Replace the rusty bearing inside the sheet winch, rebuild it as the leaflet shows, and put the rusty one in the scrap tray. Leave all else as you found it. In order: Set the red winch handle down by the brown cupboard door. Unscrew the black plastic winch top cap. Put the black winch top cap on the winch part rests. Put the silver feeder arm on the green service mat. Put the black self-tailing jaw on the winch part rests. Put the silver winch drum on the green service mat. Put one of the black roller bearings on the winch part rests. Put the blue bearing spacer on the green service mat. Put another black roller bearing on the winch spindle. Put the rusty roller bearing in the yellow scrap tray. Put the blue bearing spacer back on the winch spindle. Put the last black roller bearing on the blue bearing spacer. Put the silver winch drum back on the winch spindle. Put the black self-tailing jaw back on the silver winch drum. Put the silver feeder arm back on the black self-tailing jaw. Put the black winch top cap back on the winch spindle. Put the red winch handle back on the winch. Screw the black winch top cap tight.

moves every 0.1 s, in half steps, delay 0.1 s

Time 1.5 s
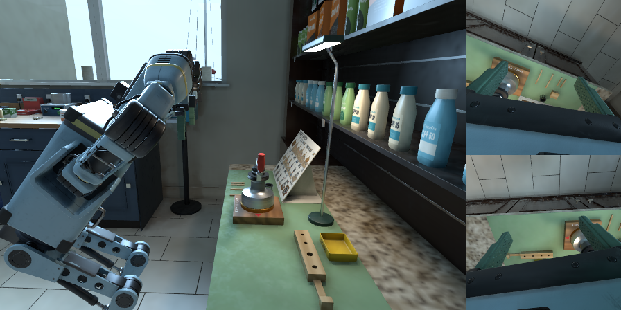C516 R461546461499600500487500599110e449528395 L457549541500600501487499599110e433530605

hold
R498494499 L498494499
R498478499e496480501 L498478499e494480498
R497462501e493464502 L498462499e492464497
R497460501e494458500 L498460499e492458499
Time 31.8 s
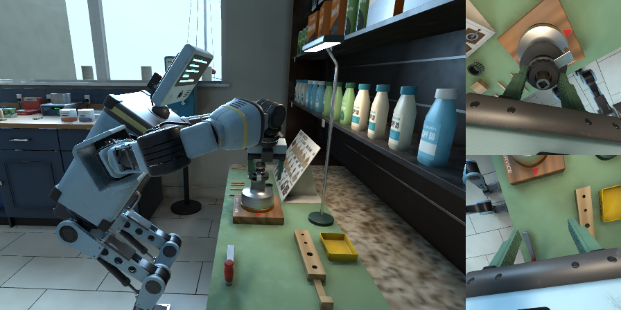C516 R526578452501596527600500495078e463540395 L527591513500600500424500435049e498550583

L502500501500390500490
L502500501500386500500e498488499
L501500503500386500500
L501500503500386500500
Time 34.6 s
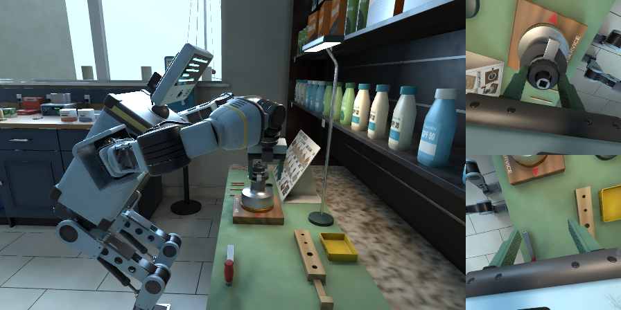C516 R526578452501596527600500495078e463539395 L527591513500600500400500491049e494534583

hold
hold
L500500500500536500515
L500500500500572500506
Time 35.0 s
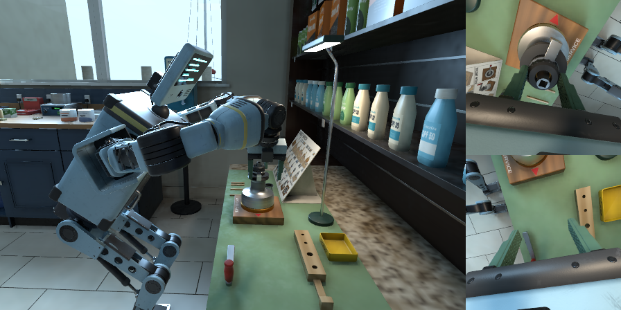C516 R526578452501596527600500495078e463539395 L527591513500600500400500491049e494533583

L500500500500594500500
L502500501500606500500e503512503
L502500501500610500500
L500500500500612500500
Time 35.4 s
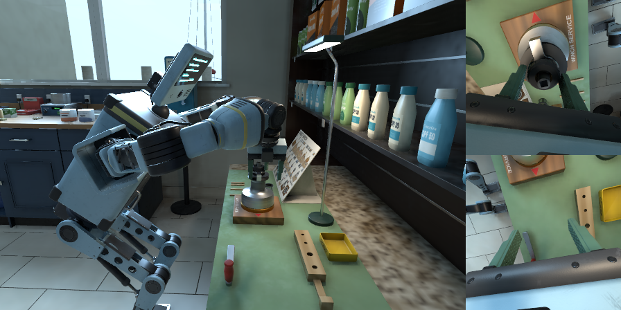C516 R526578452501596527600500495078e463539395 L527591513500600500414500551055e495536583

L500500500500612500500e503512503
R500500500 L500500500500612500500
L500500500500612500500
L500502500500612500500e504516501
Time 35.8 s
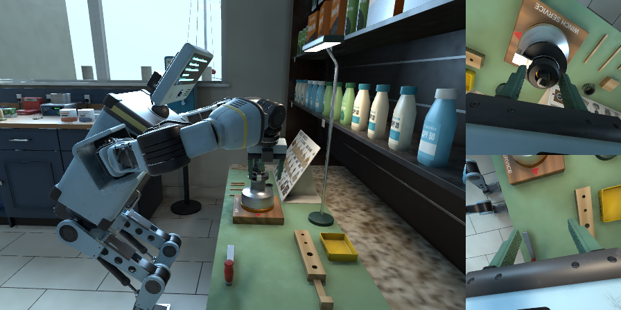C516 R526578452501596527600500495078e463539395 L527590513500600500491500600055e496539583

L500500500500612500500
L498500499500612500500e502510501
L500500500500612500500
L500500500501610498500
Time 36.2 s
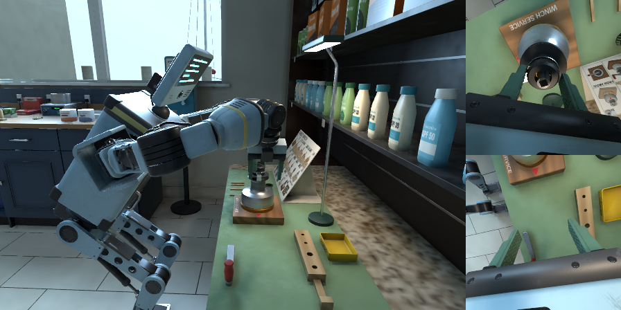C516 R526578452501596527600500495078e463540395 L527590513500600500568500574055e497542584

L500500500500610500500e502510501
L500500500500612500500
L500500500500612500500e502508501
L500502500500612500500
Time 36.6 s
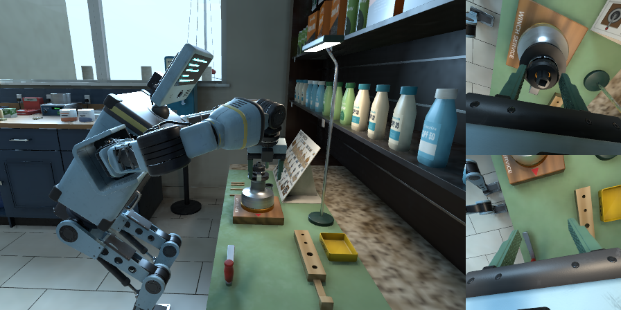C516 R526578452501596527600500495078e463539395 L527590513500600500600500500055e497545584

L500500500500612500500e502502501
L500502500500612500500
L500498500499612497500
L500500500500612500500e501510503
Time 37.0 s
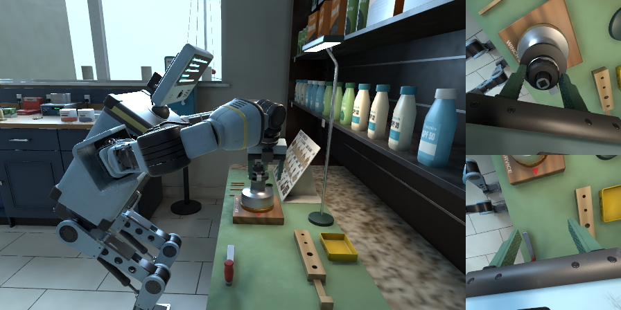C516 R526578452501596527600500495078e463539395 L527591513500600500567500425055e497546583

Re498498499 L500500500500610500500
L500500500500610500500
L500498500498612499500
L499504502500612500500
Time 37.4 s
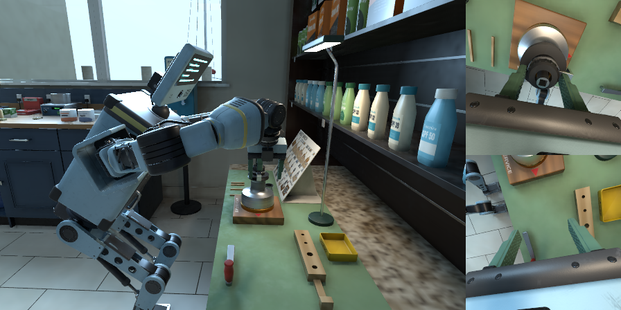C516 R526578452501596527600500495078e463539395 L527590513500600500490500401055e498547583

L500500500501612498500e500502500
L500500500501606498500
L500500500500570500500
L500502500500528500460
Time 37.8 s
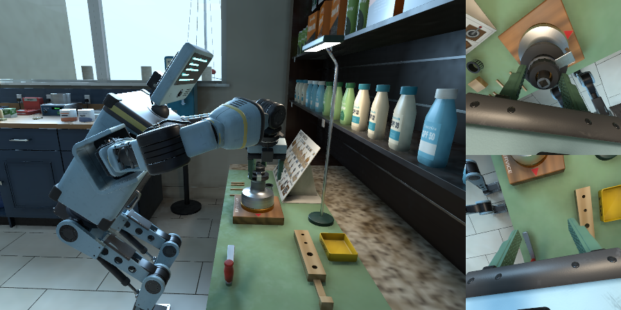C516 R526578452501596527600500495078e463539395 L527590513500600500422501437055e498549583

L501500498500496500460
L500498500500474500460
L502498501500438500490
L502498501500408500490e499492504
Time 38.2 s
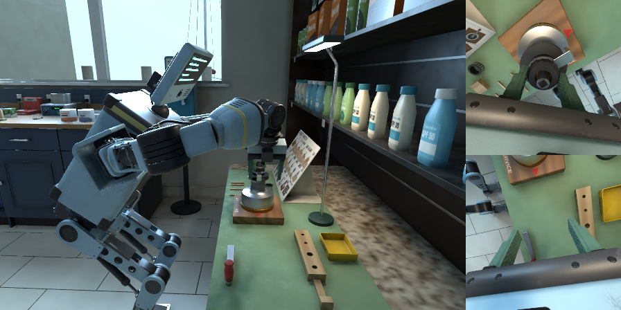C516 R526578452501596527600500495078e463539395 L527591513500600500428500431049e498550583

Re500502500 L502498501500394500490
L502498501500390500500
L502498501500390500500
L502498501500390500500
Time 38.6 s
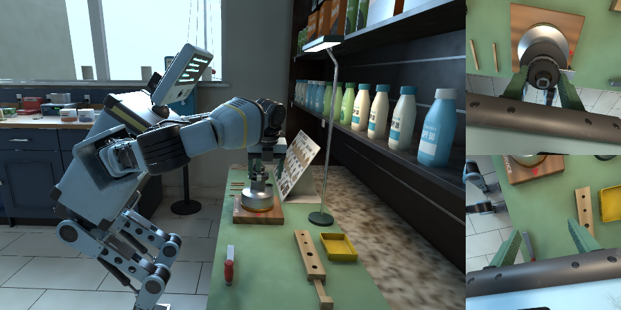C516 R526578452501596527600500495078e463539395 L527591513500600501497501400049e498548583

L502498501500392500500
Re500500500 L502498501500392500500e497490501
L501498503500390500500
L501498503500390500500
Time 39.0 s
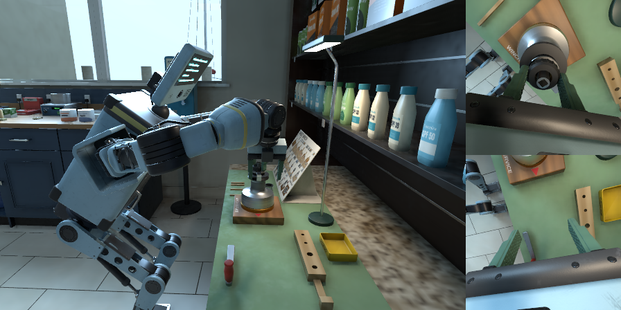C516 R526578452501596527600500495078e463539395 L527591513500600500571500429049e498547583

L501498503500392500500e499490502
L501498503500392500500
Re498500499 L501498503500392500500e497486501
L501498503500392500500
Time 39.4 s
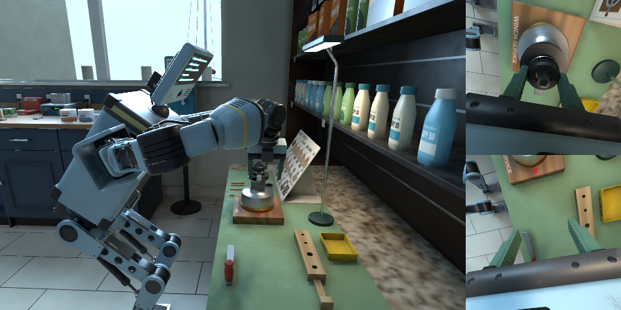C516 R526578452501596527600500495078e463539395 L527590513500600500600500502049e497545584

L501498503500390500500
L501498503500390500500e497488503
L499498502500392500500
L499498502500392500500e496482501
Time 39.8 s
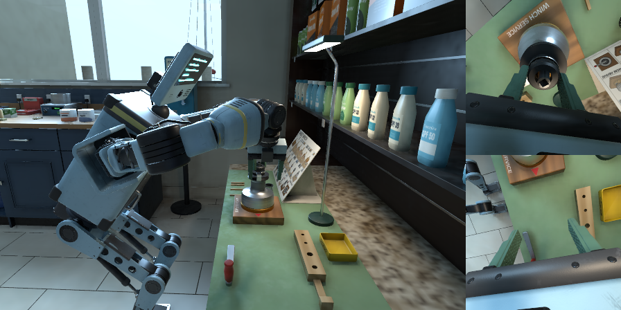C516 R526578452501596527600500495078e463539395 L527590513500600500574500567049e497543584

L499498502500392500500
L499498502500392500500
L499498502499392502500e496484501
L500498500500392500500
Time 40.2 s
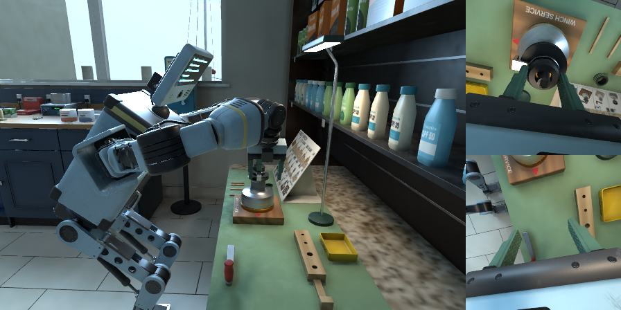C516 R526578452501596527600500495078e463539395 L527590513500600500493500600049e496541584

L500498500500392500500
L500498500500392500500e494482500
L500498500500392500500
L500498500500396500500
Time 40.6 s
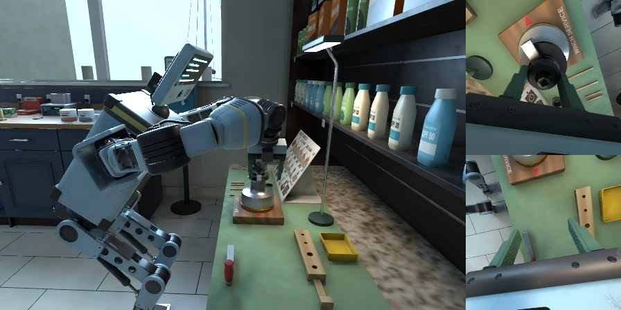C516 R526578452501596527600500495078e463539395 L527590513500600501423500564049e495537583

L500500500500420500500
L500498500500448500500
L500496500500462500500e496490501
L500498500500464500500
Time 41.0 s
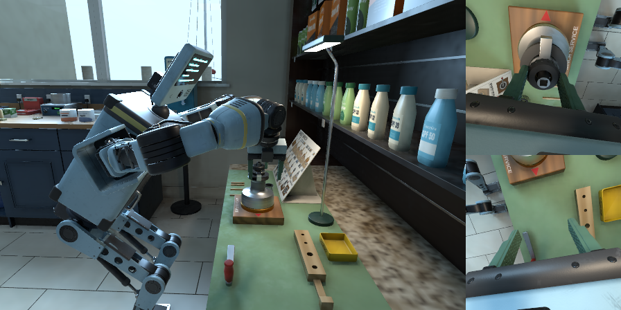C516 R526578452501596527600500495078e463539395 L527590513500600501401500516049e494535583

L500498500500462500500
L500498500498466499500
L500498500498480499500
L500500500500492500500
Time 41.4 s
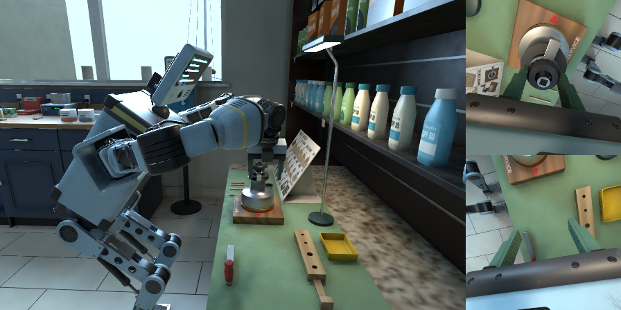C516 R526578452501596527600500495078e463539395 L527590513500600500400500490049e494534583

hold
hold
R500500517 L500472500500502500500
R503500535 L499446504500504500500e490474499
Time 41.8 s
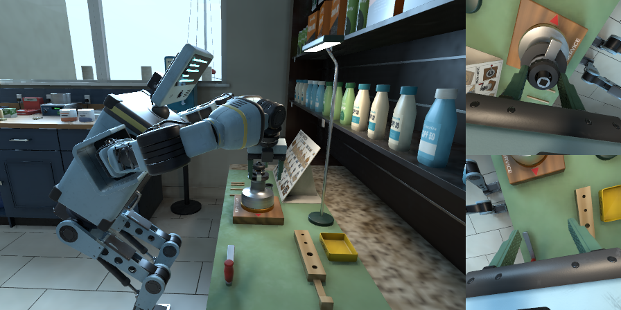C516 R526578452501596527600500495078e463539395 L527589513500600500401500489049e494534583

R502500556 L501434522500516500500e487468512
R501498568 L504442544500530500500e489476532
R504498580 L507466566500538500500e492488552
R505500582 L508492581500540500500
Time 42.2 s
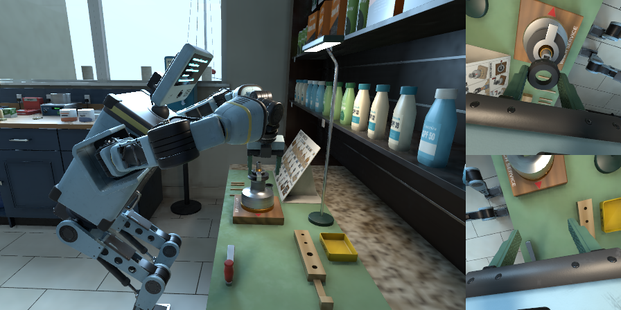C516 R527578465501596527600500495078e468537400 L528576519500600500400500504049e492528586

R505500582 L507510587500538500500
R503500582 L506524587502538501500
R503500582502500501500 L507534583502538501500
R503504582 L507544577500538500500
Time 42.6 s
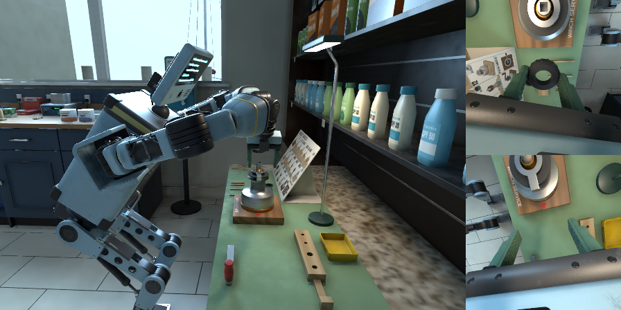C516 R528578483501596527600500495078e475535410 L529579538500600500406500533049e490531602

R503506582 L506552572500538500500e486528563
R503506582 L507556570500538500500
R501508575 L505556570500538500500
R501510568e518494551 L505556570500538500500
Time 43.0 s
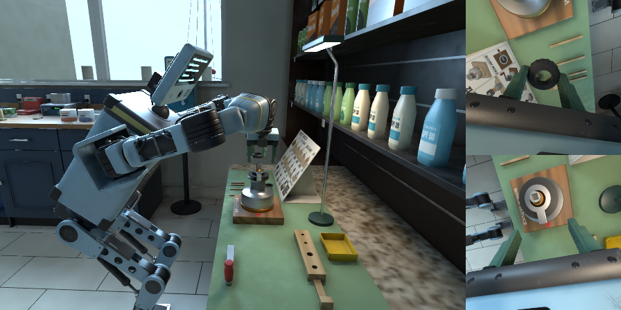C516 R528579500501596527600500495078e482534423 L530591554500600500419500559049e487538616

R502508554 L507556570502538501500
R502504537 L508556568502538501500
R502502520 L506556568500538500500
L505556570500540500500e474528544
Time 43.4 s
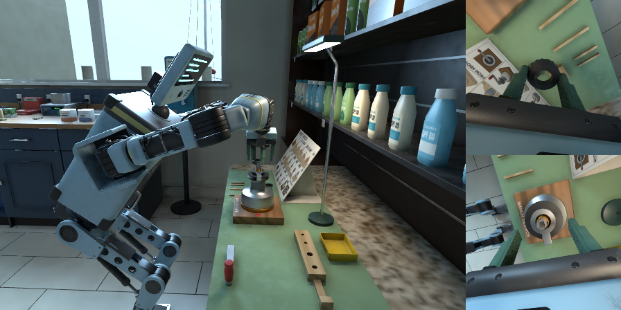C516 R529580510501596527600500495078e485533432 L532603569500600500439500579049e483546627

R500500500 L505556570501538498500e473526541
L506556568501538498500e475524536
L507560564500538500500
L506562555500536500500
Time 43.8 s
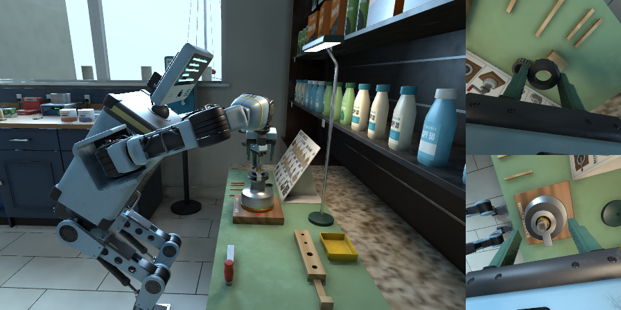C516 R529580511501596527600500495078e485533433 L533615583500600500465500594049e478552636

L502562537500524500500
L502550518
L500530506
L499510502
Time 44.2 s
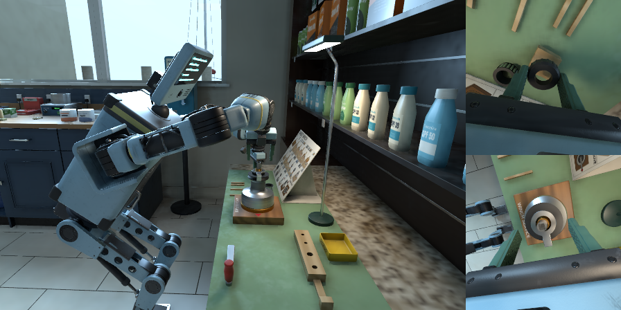C516 R529581511501596527600500495078e485533433 L533627590500600500479500598049e475558640

hold
hold
hold
R497518501500498500500 L499516497500502500500
R495536502 L497534497
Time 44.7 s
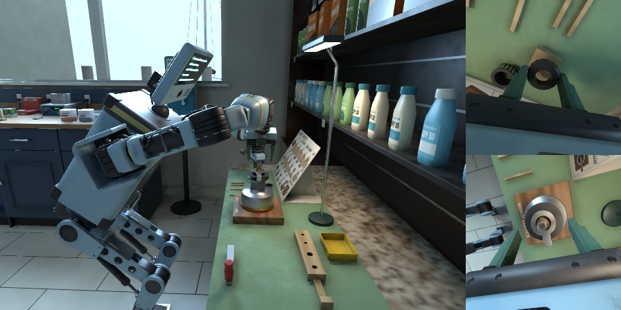C516 R529581511501596527600500495078e485533433 L533628590500600500479500598049e475559640

R497552501 L499534497
R500554500 L500522500
R498546499 L500512500
R497532501500498500460
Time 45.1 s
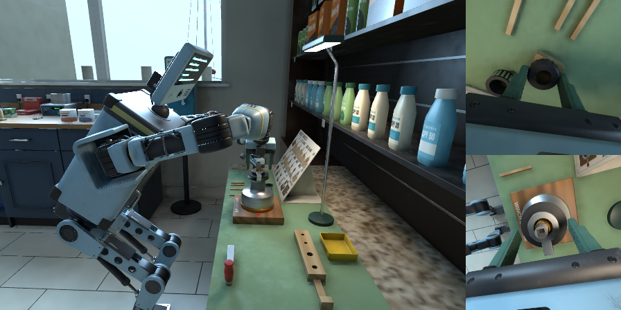C516 R528591511501596527600500496078e487538432 L533634590500600500479500598049e475562639

R500518500500498500460
R502506501500500500460 L500504500500500500500
R502502501500500500460
R499500502500500500490
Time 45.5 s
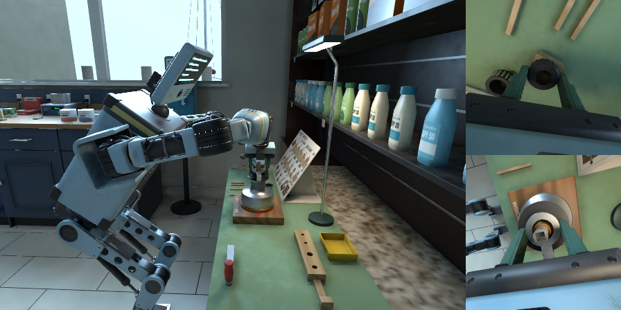C516 R528595511501596527600500496053e487540432 L533634590500600500479500598049e476562639

R500500500500500500490
R500500500500500500490
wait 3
R502484501 L500502500500500500519
R502468501
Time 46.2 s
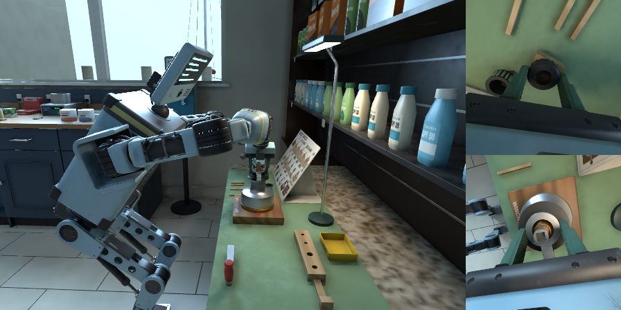C516 R528595511501596527600500497053e487540431 L533634590500600500479500598049e476562639

R500450500 L500500500
R497442497498500499500 L500494500
R494442487496500501500e487464502 L500474500
R490450475494500500500 L499454497500502500540e497474503
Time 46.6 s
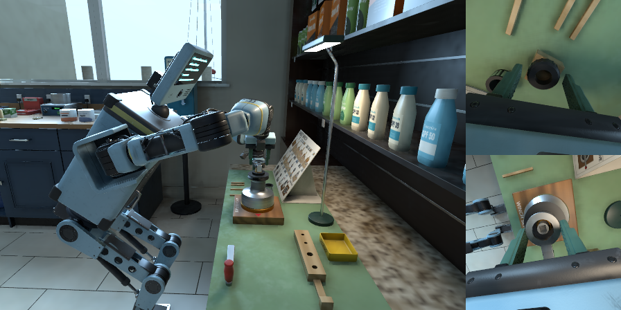C516 R528585511501596527600500497053e486536432 L533634590500600500479500598068e476562639

R484470462494500500500 L498430493500514500540e497466501
R478492454494500500500 L499412485500526500528e499462497
R475514445493500502500 L497410471500534500500e506464489
R473528439493500502500 L496416456500536500500e513462481
